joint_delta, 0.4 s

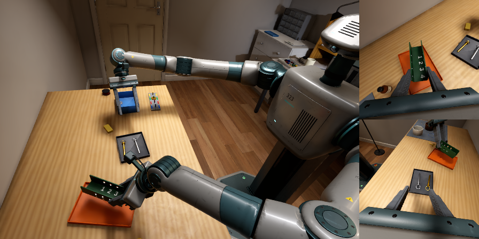R joints 75 47 -54 53 -71 100 -82, 710 -393 932, -2 67 -75, 100 2 0, 70. L joints 95 19 -104 76 -97 44 23, 824 -9 893, 46 -38 -80, -64 -77 0, 50. Torso joints 619. Camera 815 354 1520, -35 -68 -64, -92 37 10

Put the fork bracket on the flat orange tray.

R500501500501501500501500 L480494492489469481524490
